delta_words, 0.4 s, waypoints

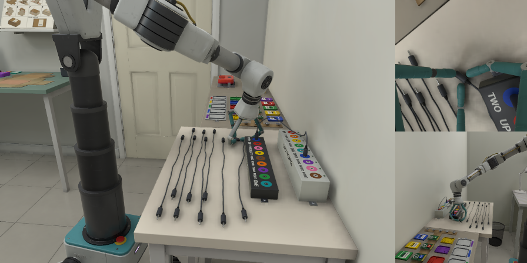R 143 441 965, -15 94 32, 41 35 -84, 23, tips 0 -17 168, 15 8 167, -17 9 167. Base. Camera 426, 0 38 93, 100 0 0

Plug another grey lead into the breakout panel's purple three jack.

R left 1 down 2 away 3 tipaway 0 close 9t500499500i494497500m507497500 B500500500
